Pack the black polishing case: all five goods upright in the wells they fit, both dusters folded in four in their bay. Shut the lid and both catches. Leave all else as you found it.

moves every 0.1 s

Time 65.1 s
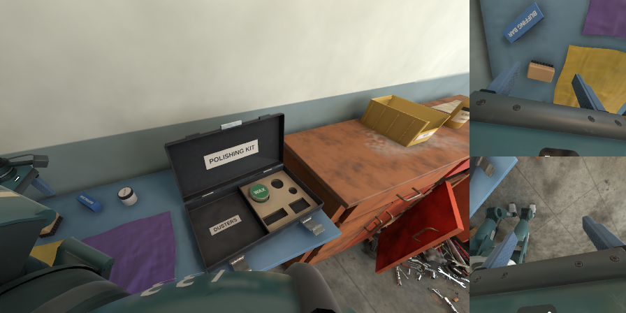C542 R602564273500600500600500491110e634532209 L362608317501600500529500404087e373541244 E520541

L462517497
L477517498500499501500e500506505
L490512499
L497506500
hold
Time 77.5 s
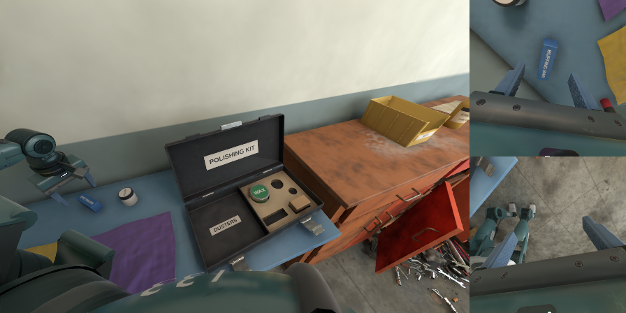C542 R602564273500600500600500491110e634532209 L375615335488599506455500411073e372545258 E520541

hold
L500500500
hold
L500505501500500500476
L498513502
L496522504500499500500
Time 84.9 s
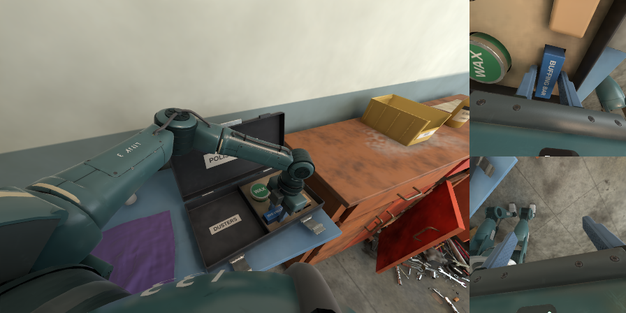C542 R602563273500600500600500491110e634531209 L535628323488599494546500411040e470551329 E520541

hold
hold
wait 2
L500499500
L500494500
L499485500
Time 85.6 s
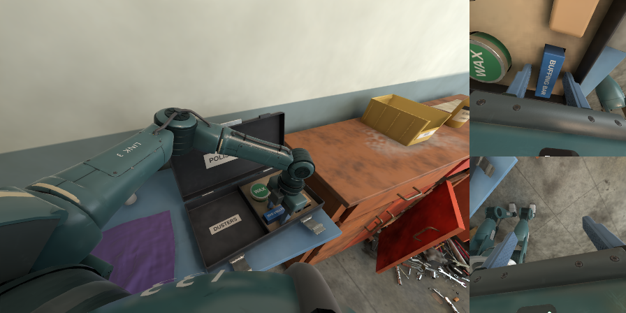C542 R602563273500600500600500491110e634531209 L535627323488599494546500411053e470550329 E520541

L491477498
L477472494500500499500e475481507
L462475491e460479508
L452483489
L447490488500500500500
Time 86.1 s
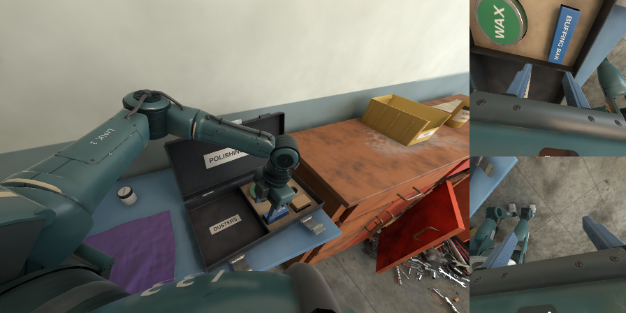C542 R602563273500600500600500491110e634532209 L521615320489599494546500411053e454542333 E520541

L445493489500500499500
L444496489
L444498489500500500500
L445499490501500500500e444494485
L445499491
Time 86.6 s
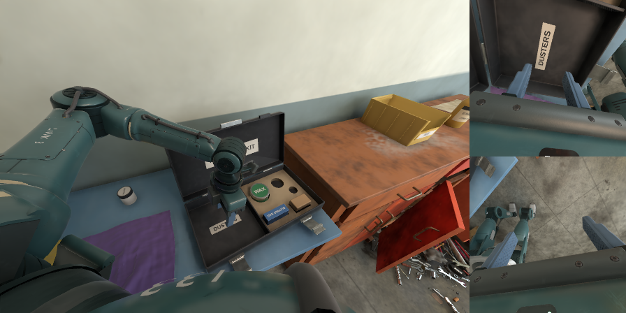C542 R602563273500600500600500491110e634532209 L491613315491599496546500411053e424540328 E520541

L445499492500500499500
L445500494
L445499497
L445499500501499500500
L446498505501499499500
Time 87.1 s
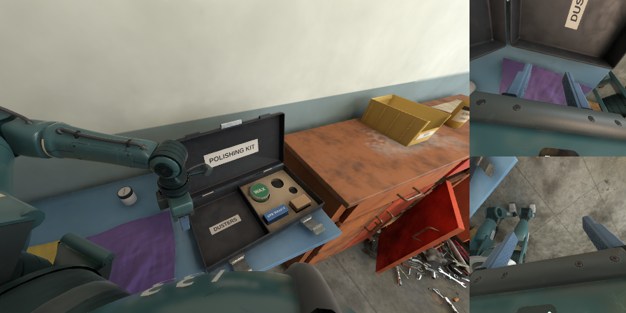C542 R602563273500600500600500491110e634532209 L462612312493600496546500411053e393540308 E520541

L446498511501500499500
L449497519501500499500
L452497526501499499500
L453498530501499498500
L454499532
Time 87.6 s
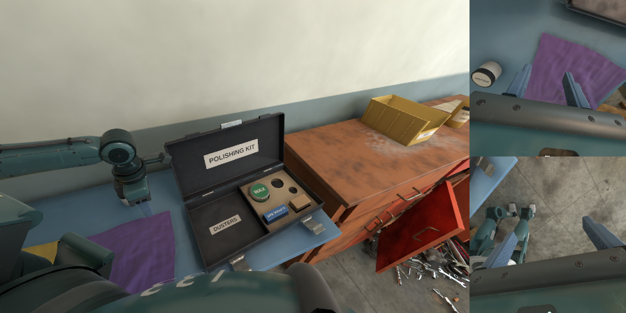C542 R602563273500600500600500491110e634532209 L435611323496600498547500412053e376542282 E520541

L454500531501500499500e495505479
L453501530501500499500e496506485
L453501528501500499500
L455502525501500499500
L463503520502500499500
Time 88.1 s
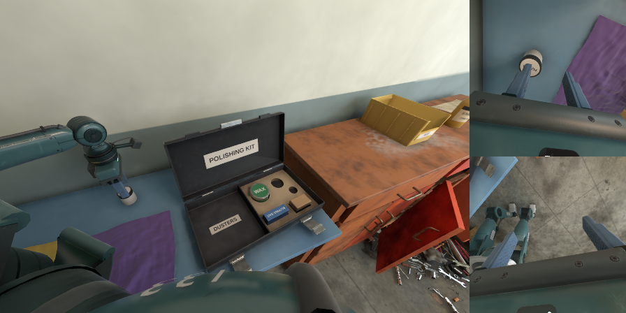C542 R602563273500600500600500491110e634532209 L410611338499600499547499412053e374544274 E520541

L475504514
L487504507501500500500
L495502503
hold
hold
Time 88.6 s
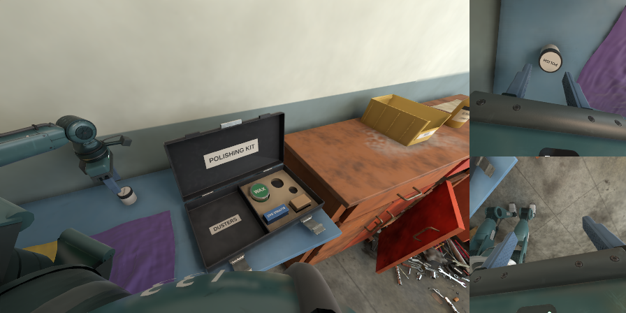C542 R602563273500600500600500491110e634532209 L403612342500600500547500412053e374543274 E520541

hold
L503506500500500500515
L505512500
L505518500
L505522500500499500500
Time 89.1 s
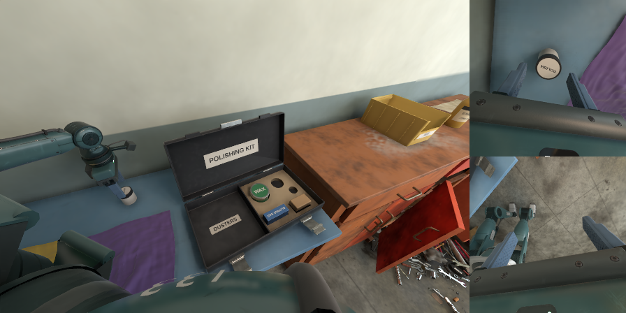C542 R602563273500600500600500491110e634532209 L405618342500600500547500412068e375543276 E520541

L503524500
L501522500
L500518500
L500513500
L500507500
